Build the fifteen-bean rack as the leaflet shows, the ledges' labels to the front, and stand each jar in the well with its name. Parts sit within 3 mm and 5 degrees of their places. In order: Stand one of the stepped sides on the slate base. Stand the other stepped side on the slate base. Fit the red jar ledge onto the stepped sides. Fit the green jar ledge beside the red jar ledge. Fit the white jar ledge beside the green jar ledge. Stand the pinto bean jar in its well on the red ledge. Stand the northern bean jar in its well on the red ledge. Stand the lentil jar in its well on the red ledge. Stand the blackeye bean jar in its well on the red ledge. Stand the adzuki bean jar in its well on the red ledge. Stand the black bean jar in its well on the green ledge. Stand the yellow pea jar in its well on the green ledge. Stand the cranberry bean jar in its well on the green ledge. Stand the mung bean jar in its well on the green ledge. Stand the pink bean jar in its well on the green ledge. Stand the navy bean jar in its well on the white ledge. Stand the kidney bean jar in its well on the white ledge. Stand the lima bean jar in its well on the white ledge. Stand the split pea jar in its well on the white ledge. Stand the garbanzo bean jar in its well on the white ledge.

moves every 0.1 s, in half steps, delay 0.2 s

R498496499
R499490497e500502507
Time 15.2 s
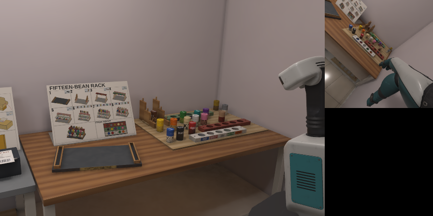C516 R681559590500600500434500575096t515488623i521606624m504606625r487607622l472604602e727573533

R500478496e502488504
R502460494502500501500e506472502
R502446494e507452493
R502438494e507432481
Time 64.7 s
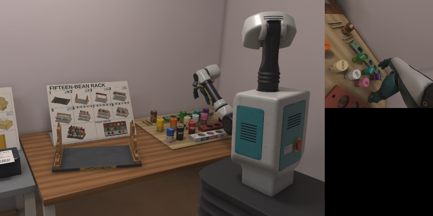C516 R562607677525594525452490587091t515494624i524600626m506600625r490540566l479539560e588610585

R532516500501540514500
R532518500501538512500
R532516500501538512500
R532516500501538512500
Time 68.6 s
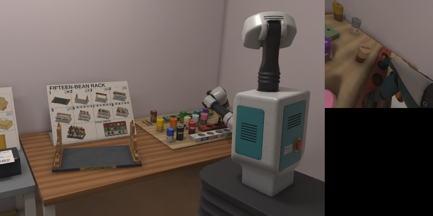C516 R598642679495599509586500550074t515503624i524591626m507592625r490540565l478539558e600614586

Rt501522499i500489500m499488499r500500497l501501498
Rl500500498
Rr500500497l500500498
Rr500500497l500500498
R502496498
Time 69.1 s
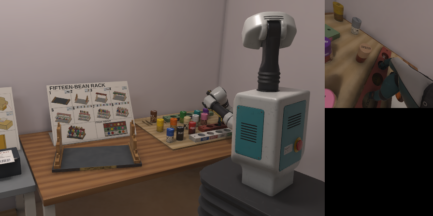C516 R598643679495599509586500550072t515504625i523590626m507591625r490540561l479540555e600614586

Rr500501498l500501498
R502496496
hold
Rr499501499l500501499
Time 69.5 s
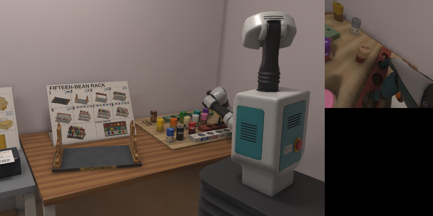C516 R598643679495599509586500550072t515504625i523590626m507591625r490541558l479540553e600614586

hold
R502486496
R502468496t500522499r500501499
R494438496500496500500
R483412491502488500500
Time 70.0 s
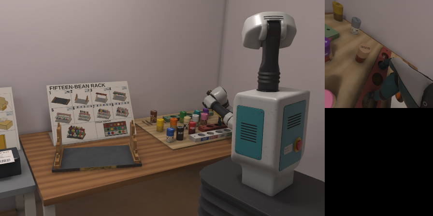C516 R598642679495599509586500550072t515504625i523590626m507591625r490542557l478542551e601614586

R471412484500478500500
R457430479500468500500
R448454475500462500500
R446468473500460500500
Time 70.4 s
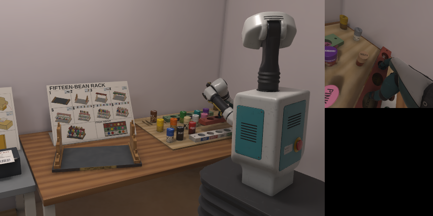C516 R594627677494599508581500559072t515504625i523590626m507591625r490542556l478542551e599611587

R448474475500462500500
R448478475500462500500
R446478475500460500500
R446476473500460500500
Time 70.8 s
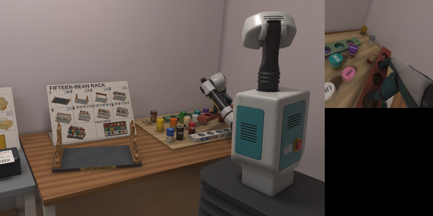C516 R583621673492599506561500579072t515504625i523590626m507591625r490542556l478542551e597615585

R446474473500460502500
R446474473500462502500
R448476475500462500500
R446476475500460500500
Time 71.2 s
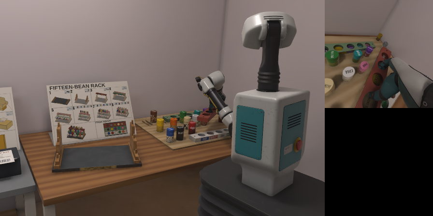C516 R572617668490599504537500593072t515504625i523590626m507591625r490542556l478542551e594616583

R446476475500460500500
R446476475500462500500t502522499i502491500m498488499
R448476475500462500500
R448476475500462502500
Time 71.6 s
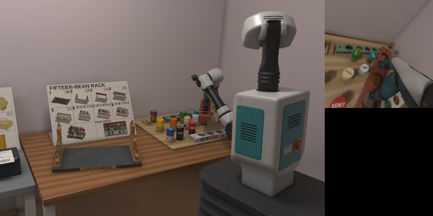C516 R561613663490600501509500600072t515504625i523590626m507591625r490542556l478542551e590615582

R446476475500460502500
R446474475500460500500
R446476473500460500500
R446476473500462500500
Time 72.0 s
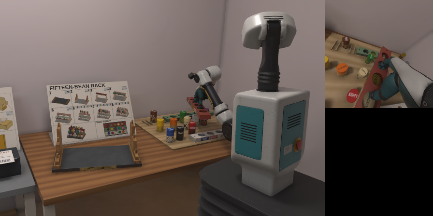C516 R550609658490599498482500598072t515504625i523590625m507591625r490542556l478542551e585613581

R446476473500462502500
R446476473500460502500
R446476475500460500500
R446476475500462500500
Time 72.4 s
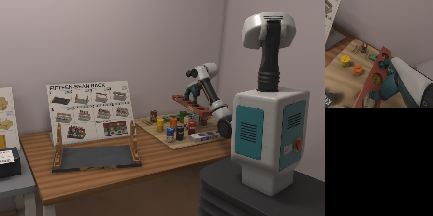C516 R539606653491599495455500590072t515504625i523590625m507591625r490542556l478542551e580610581

R446476475500462500500
R448476475500462502500
R446474473500460502500
R446476473500462500500
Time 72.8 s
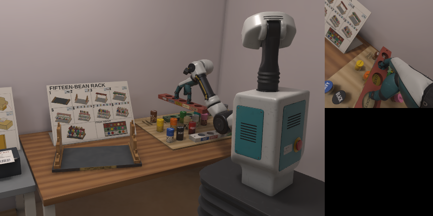C516 R528602649493599493432500574072t516504625i523590625m507591625r490542556l478542551e575604582

R453478477500466500500
R463482480500474500500
R479486487500484502500
R492490492500492502500
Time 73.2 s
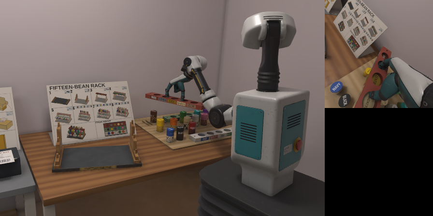C516 R518598644495599491416501554072t516504625i523590625m507591625r490542556l478542551e570598582

hold
hold
hold
hold
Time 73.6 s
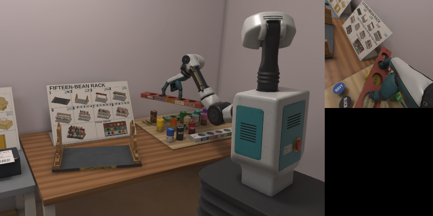C516 R516597643495599490413500550072t516504625i523590625m507591625r490542556l478542551e570597582

Rt500522499m497489499
B500499502
B501497510
B501495522
B502492535
B503489545
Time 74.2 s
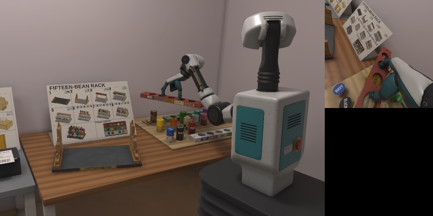C516 R513597642495599490412500548072t515504625i523590625m507591625r490542556l478542551e567597582

B503487554
B504485563
R500494494502500500500 B505483570
B505482574
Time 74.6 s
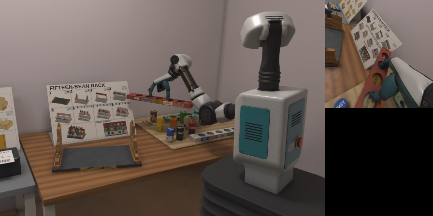C516 R494597635496599490406500535072t515504625i523590625m507591625r490542556l478542551e554597583

B505482577
B505482577
B505482575
B505483573
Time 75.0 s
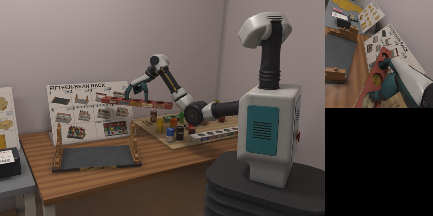C516 R466597617498599490401500512072t515504625i523590625m507591625r490542556l478542551e536597579

B505484567
B504485561
B503488553
B503491542
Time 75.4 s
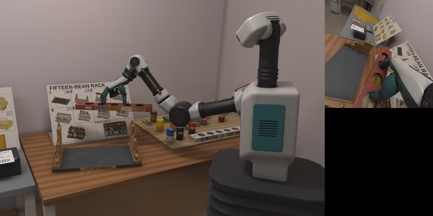C516 R443597594501599490400500491072t515504625i523590625m507591625r490542556l478542551e521597573

B502492532
B501495519
B500498508
Rt499522499i503490501
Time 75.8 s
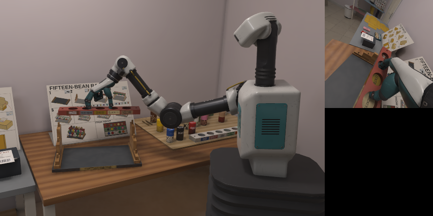C516 R433597580502599490402500479072t515504625i523590625m507591625r490542556l478542551e514597569

hold
hold
hold
hold
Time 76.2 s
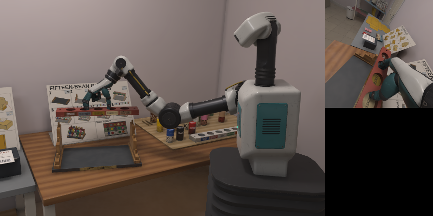C516 R433597579502599490402500479072t514504625i524590626m507591625r490542556l478542551e514597569

R501494498t502522499m497488499
hold
hold
hold
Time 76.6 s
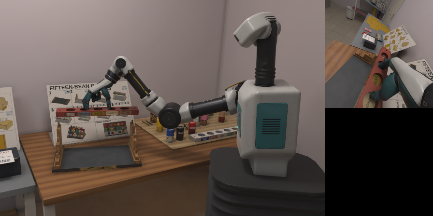C516 R433597579502599490402500479072t514504625i524590626m507591625r490542556l478542551e514597569

R498514490
R493534487
R492536491
R496522502
